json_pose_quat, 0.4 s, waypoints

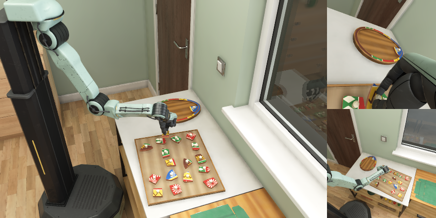R 609 10 845, -1 -1 -100, 31 95 -1, 2, tips 20 40 148, 22 70 150, 8 54 76, -13 51 68. Base. Camera 762 -1345 2025, -10 79 -60, 99 11 -2
{"arm": {"position": [0.609, 0.010, 0.845], "rotation": [0.005, -0.155, -0.988, 0.006], "gripper": 0.002, "thumb": [0.020, 0.040, 0.148], "index": [0.022, 0.070, 0.150], "middle": [0.008, 0.054, 0.076], "ring": [-0.013, 0.051, 0.068]}, "base": [0.000, 0.000, 0.000]}

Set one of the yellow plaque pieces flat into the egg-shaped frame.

{"arm": {"position": [0.631, 0.122, 0.847], "rotation": [0.000, -0.367, -0.930, 0.002], "gripper": 0.000, "thumb": [0.021, 0.048, 0.146], "index": [0.023, 0.061, 0.147], "ring": [-0.013, 0.050, 0.068]}}
